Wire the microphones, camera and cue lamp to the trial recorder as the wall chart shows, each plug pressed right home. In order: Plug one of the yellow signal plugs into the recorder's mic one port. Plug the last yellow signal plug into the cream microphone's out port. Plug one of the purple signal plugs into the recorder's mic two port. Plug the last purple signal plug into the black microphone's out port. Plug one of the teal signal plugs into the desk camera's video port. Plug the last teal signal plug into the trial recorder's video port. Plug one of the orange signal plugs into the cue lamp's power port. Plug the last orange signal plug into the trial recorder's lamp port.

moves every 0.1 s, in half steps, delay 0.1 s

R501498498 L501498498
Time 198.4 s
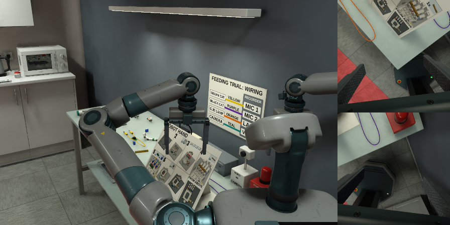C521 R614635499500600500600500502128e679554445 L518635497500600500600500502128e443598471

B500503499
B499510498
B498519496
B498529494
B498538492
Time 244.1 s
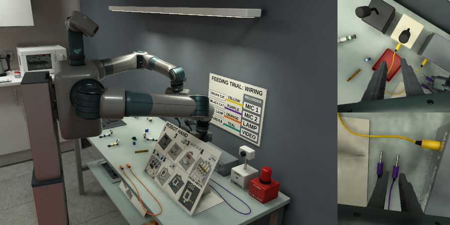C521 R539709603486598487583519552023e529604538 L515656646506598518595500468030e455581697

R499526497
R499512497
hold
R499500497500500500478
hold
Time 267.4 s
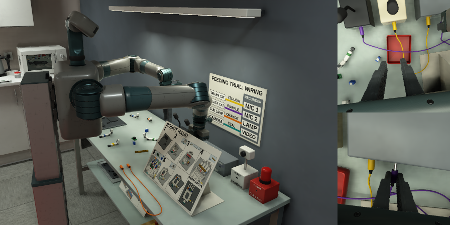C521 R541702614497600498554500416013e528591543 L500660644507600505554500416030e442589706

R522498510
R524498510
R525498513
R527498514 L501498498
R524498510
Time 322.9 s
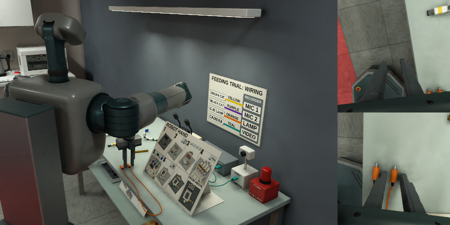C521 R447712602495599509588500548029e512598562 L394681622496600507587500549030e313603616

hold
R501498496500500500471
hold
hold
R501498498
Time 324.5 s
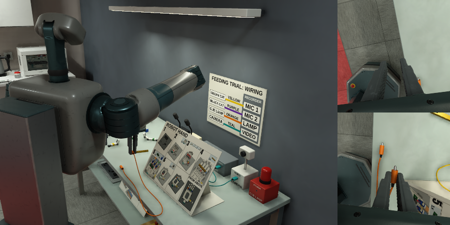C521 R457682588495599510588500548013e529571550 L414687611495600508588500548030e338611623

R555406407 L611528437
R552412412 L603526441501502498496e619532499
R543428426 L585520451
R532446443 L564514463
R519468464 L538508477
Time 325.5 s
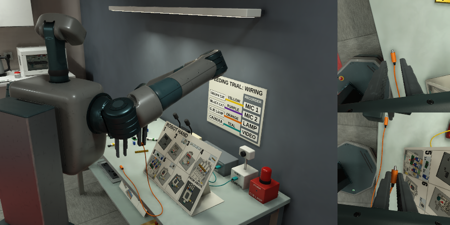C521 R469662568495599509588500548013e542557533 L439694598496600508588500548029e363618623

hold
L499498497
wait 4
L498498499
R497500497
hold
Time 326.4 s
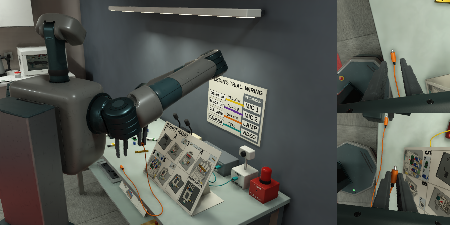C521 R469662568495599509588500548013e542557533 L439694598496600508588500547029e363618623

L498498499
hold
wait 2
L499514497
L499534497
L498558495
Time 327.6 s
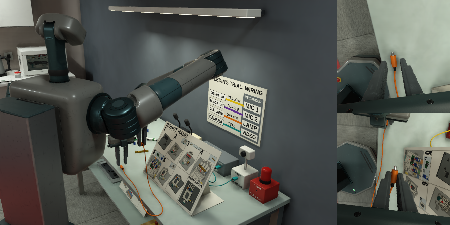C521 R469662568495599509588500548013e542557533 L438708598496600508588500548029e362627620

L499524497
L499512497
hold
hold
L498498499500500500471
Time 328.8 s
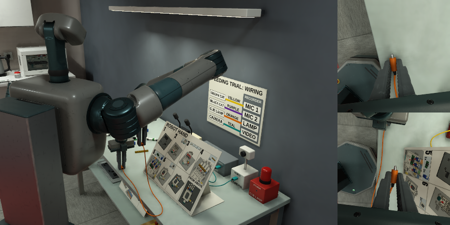C521 R469662568495599509588500548013e542557533 L438712598495600508588500548013e362628619

R502462494 L501408496500502500500
R508448490502502501500 L503380492502504501500e509434522
R515430480504506501500 L506360489504506501500e521420524
R524420472506508502500 L510352484506508502500e533414522
R529410466506512502500 L513350481505510504500e538412519
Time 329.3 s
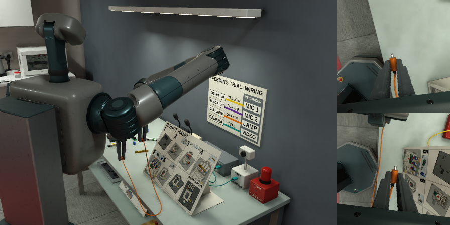C521 R470653567495599510589500546013e545550526 L439692597496600509589499546013e364616623

R532406462506512502500 L515350480507512505500e543412515
R533406461506512502500 L513350481507514505500e545406511
R533404461506512502500 L513350481508514503500e544386509
R533406461506512502500 L513352481508514503500e542364506
R532404462508514503500 L514352479508512503500e539348499
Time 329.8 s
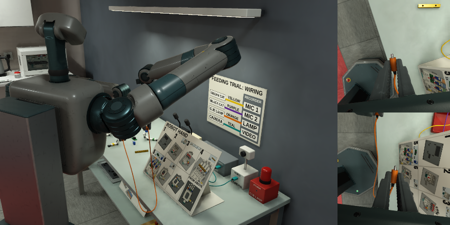C521 R477634560494599516592499539013e551540507 L442662594495599514592499538013e372595626

R532406462508514503500 L514350479507512505500e536340489
R533404461506514502500 L514350479507512505500e528336480
R533404461506512502500 L514350479507514505500e521338471
R532404462506512502500 L514350479508514503500e516354465
R532406462506512500500 L511350481506512502500e507352456
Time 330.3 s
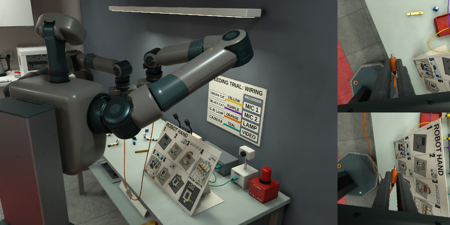C521 R485615552494598521595500530013e556535486 L445632590495598520596499530013e378562622

R532406462506514500500 L511350481508512503500e504364453
R538404464508514501500 L508350488508514503500e491364446
R548404470510518501500 L503350497510518501500e482374443
R572406483512522502500 L491356520513522500500e458392451
R594412497515528501500 L474368546517528500500e431404455
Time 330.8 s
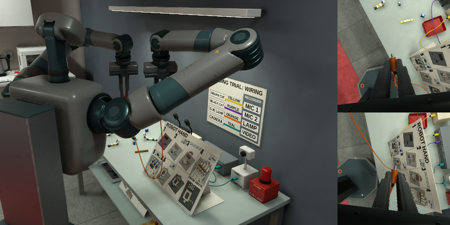C521 R493596546495596528598499520013e558535467 L448602588496596526598499519013e376535611

R615428517518532498500 L457392576520532498500e407438474
R626442533520536496500 L443418599522536499500e392474494
R636460547521538495500 L433446614522536497500e382510512
R640470555521538495500 L428464623524536498500
R644478556522538493500 L425474626524536498500
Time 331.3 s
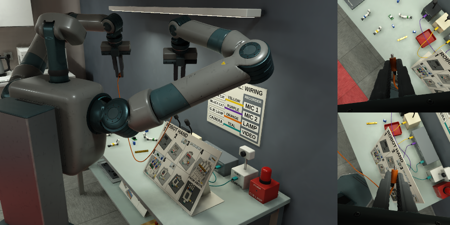C521 R517583551503592540600499497013e561543455 L439584605504592539600497496013e354530610

R645480557523538493500e512532483 L424478628524536498500
R645480557523538493500e510526489 L425480626525536496500
R644480556523538493500e508520496 L423480626525536496500
R640480555522538493500 L424482622522536497500
R630484552521534495500 L429482613520532496500
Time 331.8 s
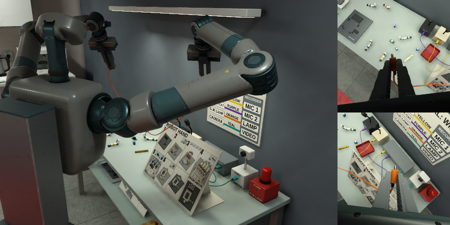C521 R549579563518584551595499469013e564548452 L423579633520584551595498467013e328542612

R608486544517528495500 L442484594518526498500
R584490533514522496500 L456488572515520499500
R550492520 L472492543511512499500
R525494509505508498500
hold
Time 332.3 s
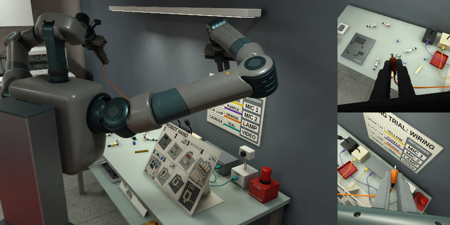C521 R565577570527579555590500456013e564550454 L414577647527579554589500455013e315550611

hold
R498500499501500498500
R498500499
hold
R499498497
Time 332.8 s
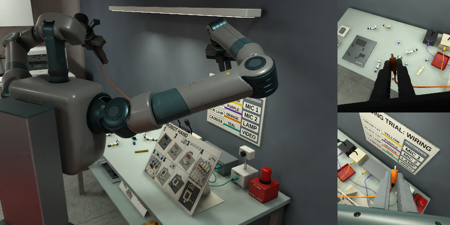C521 R566577570528579555589500455013e564550454 L414577647528579555589500455013e315550611

hold
hold
hold
hold
hold
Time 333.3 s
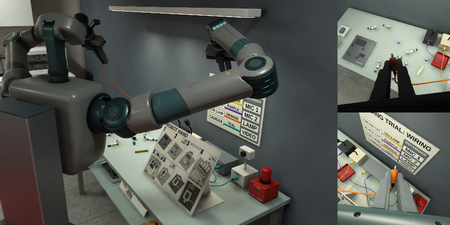C521 R566577570528579555589500455013e565550454 L414577647528579555589500455013e315550611

hold
hold
hold
hold
hold
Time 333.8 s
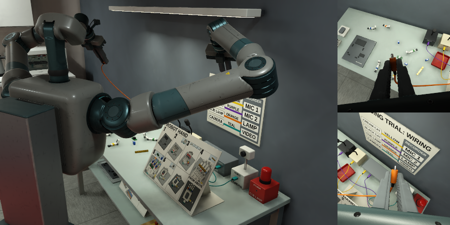C521 R566577570528579555589500455013e565550454 L414577647528579555589500455013e315550611

hold
hold
hold
hold
hold
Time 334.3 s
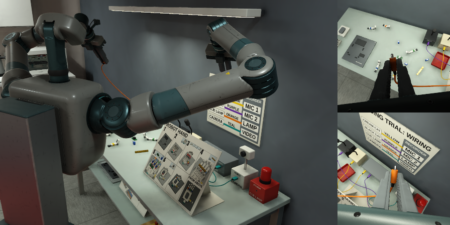C521 R566577570528579555589500455013e564550454 L414577647528579555589500455013e315550611

hold
hold
hold
hold
hold
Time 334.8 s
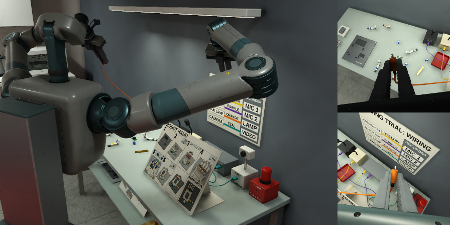C521 R566577570528579555589500455013e564550454 L414577647528579555589500455013e315550611

hold
hold
hold
hold
hold
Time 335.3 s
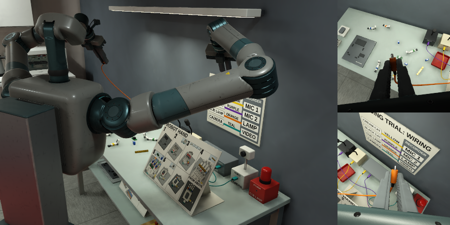C521 R566577570528579555589500455013e564550454 L414577647528579555589500455013e315550611

hold
hold
hold
hold
hold
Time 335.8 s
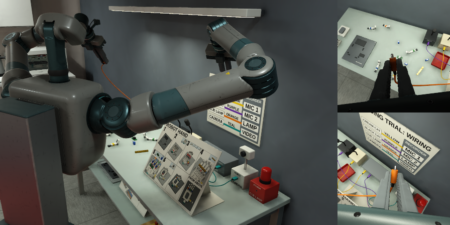C521 R566577570528579555589500455013e564550454 L414577647528579555589500455013e315550611

B503501494
B509502481
B516503466
B522503453
B528504443
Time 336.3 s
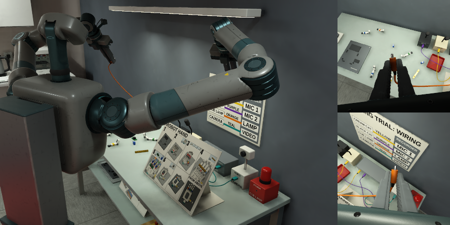C521 R575577560533579552585499447013e564550445 L431577651533579552585500447013e329550625

B532505435
B534505429
B534504427
B533504428
B531504432
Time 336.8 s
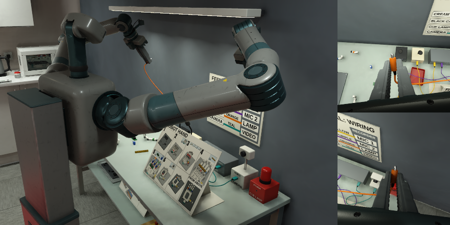C521 R598577530546579542568499427013e557550421 L483578655545579542568500426013e377550655

B528504440
B524504451
B518503463
B511502476
hold
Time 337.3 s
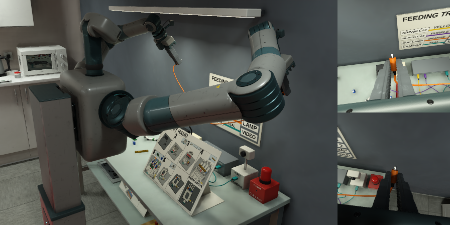C521 R609578507552579534555500416013e549551407 L517578650551579534555500416013e412550668

hold
hold
hold
hold
hold
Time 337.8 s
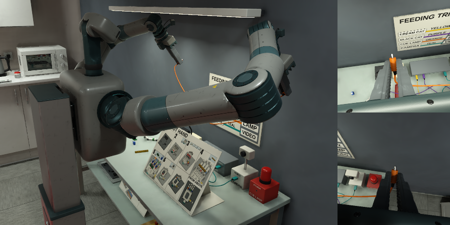C521 R609577507552579533555499416013e549550407 L516577650552579534554500416013e412550668

hold
hold
hold
hold
hold
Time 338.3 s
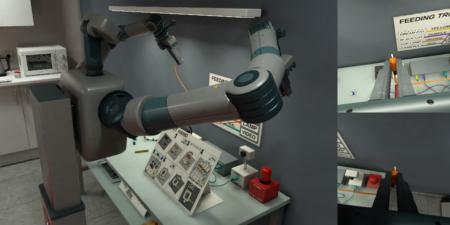C521 R608577506552579533555500416013e549550407 L516577649552579534554500416013e412550668

hold
hold
hold
hold
hold
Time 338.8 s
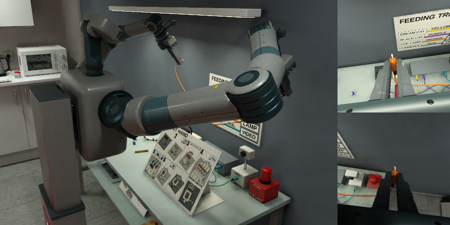C521 R609577507552579533555500416013e549550407 L516577649552579534554500416013e412550668

hold
hold
R492522504497500503500 L498522499496500505500
R488550511495500509500 L498550499492500510500
R481588517490500518500 L501588503487500519500
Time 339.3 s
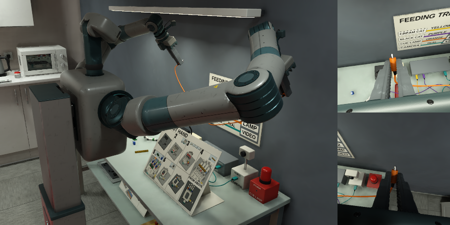C521 R608580507551580532555499416013e550551407 L516580649550580532554500416013e413551668

R477616524486500523500e528506535 L502616505485500524500
R474636527485500526500e532506543 L502636505481500530500
R471642530482500528500 L501644503481502531500
R469644527484500528500 L501644498481502531500e542548506
R467644527485500526500 L505644493481500530500e549550504
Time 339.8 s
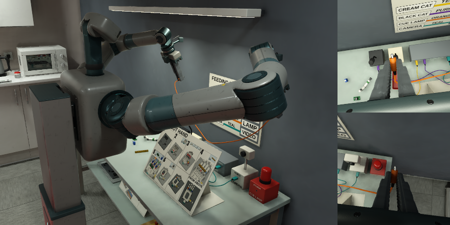C521 R604607513536591523554500416013e556553415 L518607650533592521554500416013e419560670

R467644527485502524500 L510642484482500528500e557550501
R469642527486500523500 L515642476483500526500e566556498
R469640527486500521500 L521640465486500523500e570556495
R471636528490500518500 L526636454487500519500e578558489
R470632526491500514500 L533630442490500516500e582556484
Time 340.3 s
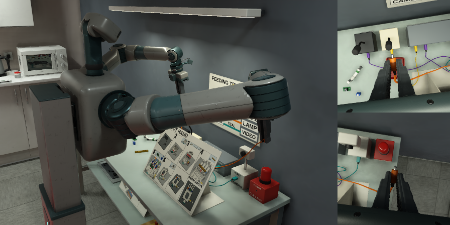C521 R598636518521597513554500416013e564558427 L521636645516598510554500416013e432571670

R471626524494500513500 L536626434492500512500e583562480
R471624524494500513500 L537624430492500510500e585560474
R473622524494500511500 L538624428492500510500
R474620525494500511500e530546566 L540620427492500510500
R477616524495500509500 L543616426493500508500
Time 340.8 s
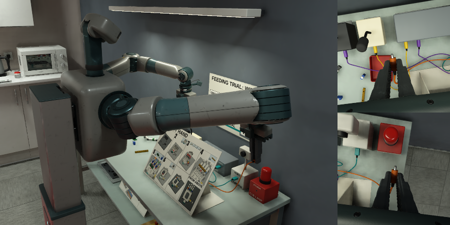C521 R593662523513599508554500416013e570567439 L529661632507600504554500416013e448583665

R483606519495500507500 L546608423495500507500
R490598518498500506500 L546598421
R495586513 L550586418
R503576510 L552576416
R507570509 L553570415
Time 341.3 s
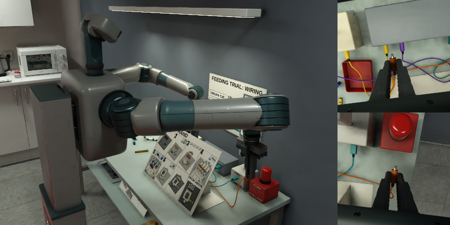C521 R591682527509599506554500416013e573576447 L540681616503600502554501416013e465595655

R510566508e509558524 L553568415e576546433
R510566508e507558522 L552566416
R510564508 L552566418
R512560508 L548560428501500496500
R511554510 L540554440502500494500
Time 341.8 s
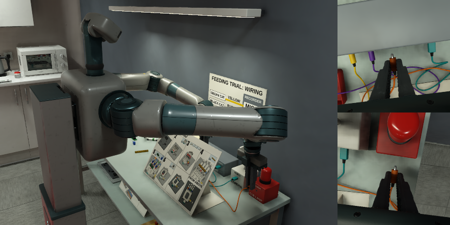C521 R594697529508599506554500416013e575586451 L552696598503600503554501416013e480604642

R511544510 L530544457503500492500
R509534510 L521536471503500491500
R506520506 L512522483
hold
hold
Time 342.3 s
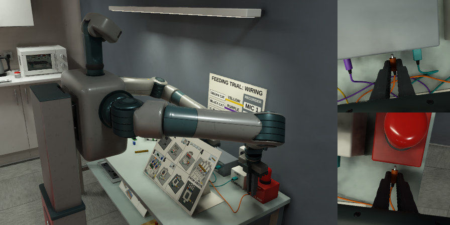C521 R596702530509599506554500416013e575591454 L556702593507600505554500416013e484609636

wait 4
R497496501
R497496503
hold
hold
hold
R501496503 L501498504
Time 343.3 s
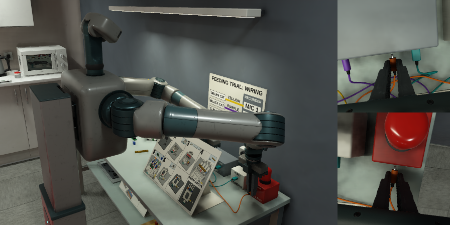C521 R596702530509599506554500416013e575591455 L556702593508600505554500416013e484609636

R505496504498500499500 L504498506500502500500
R507496505 L506498506
R508496507 L506498506
R508498507 L508498507
R508496507501500498500 L506496506
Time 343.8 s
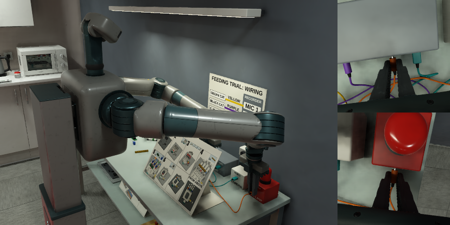C521 R598702531508600505554500416013e575591456 L557702594507600504553500415013e484609636

L506496506
hold
hold
hold
R506496506 L506498506
R510496508 L510498508503500497500
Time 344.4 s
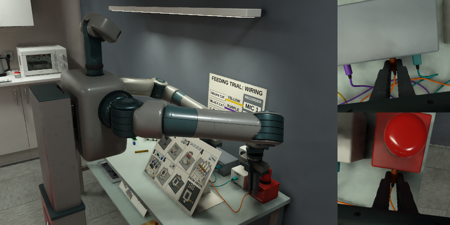C521 R598702531509600505554500416013e575591457 L558702595507600504553500415013e484609635

R515496512 L515498512
R517496512 L517498512
R517496512504500495500 L517498512
hold
hold
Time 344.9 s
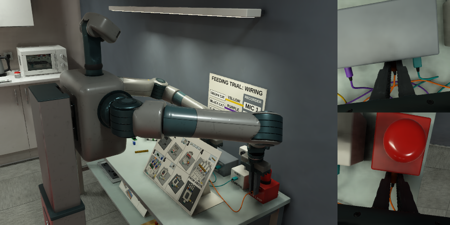C521 R599702532508600505554500416013e575592458 L559702595506600505553501415013e485610634

hold
R502496505 L504498506
R499496502501500496517 L499498502501500496517
R497496501 L497498501
hold
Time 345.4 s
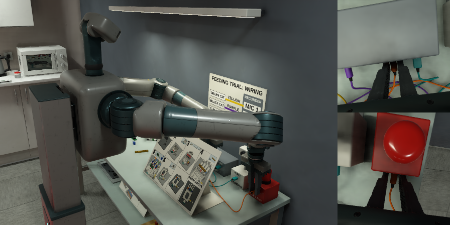C521 R600702533510599506554500416030e576592458 L560702596507600505554501416030e485609634

hold
R492492497 L494492498
R494474498e500484500 L494476498e501484503
R494452498e499472496 L494458498e502472505
R489428494e497458484 L493436495e505476504
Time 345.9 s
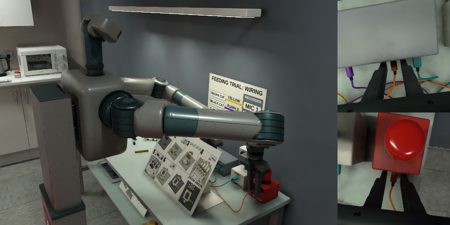C521 R599699532510599506554499416030e575589456 L559700595508600506553500415030e485607635

R477412488e495452471 L486418493e497454514
R456400474e491446452 L472406484501500498500e493440521
R433396460501500498500e486442438 L457396477
R418396450 L445392468501500496500
R411398446 L437390461
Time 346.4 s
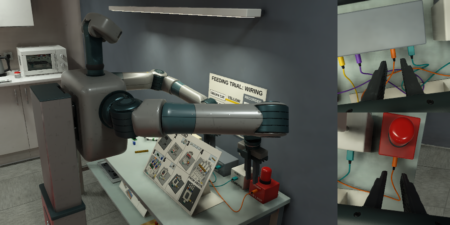C521 R591680527511599507554499416030e573578445 L554682592510599506553500415030e483595640

R411402446500500500500 L437394463501500496500
R416408450500500500500 L442402467
R430424459500500500500 L452420473503500499500
R445442468e483474462 L463440479
R467464480e490482480 L475464487
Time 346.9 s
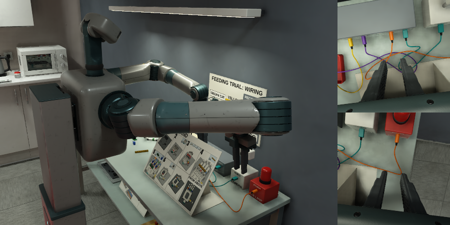C521 R576663517512599507554500416030e568571431 L543664585512599508553500415030e480585643

hold
R492492497
hold
hold
hold
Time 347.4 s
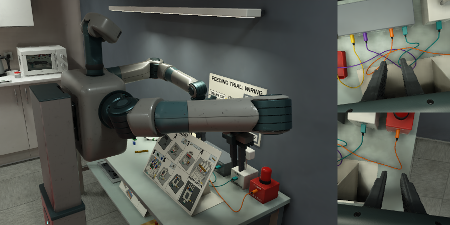C521 R574661516512599507554500416030e567569430 L542662585511599508553500415030e479583644

hold
hold
hold
hold
hold
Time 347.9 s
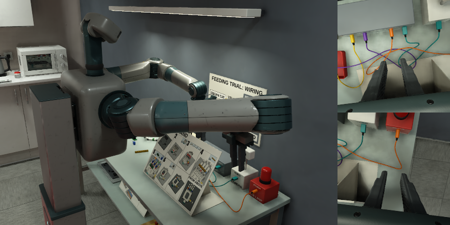C521 R574661516512599507554500416030e567569430 L542662585511599508553500415030e480583643

hold
hold
hold
hold
hold
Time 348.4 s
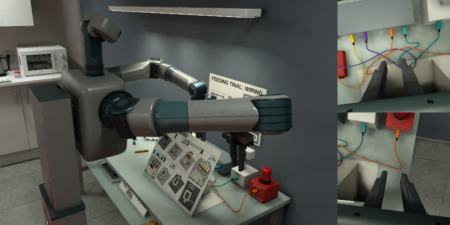C521 R574661516512599507554500416030e567569430 L542662585511599508553500415030e480583643

done
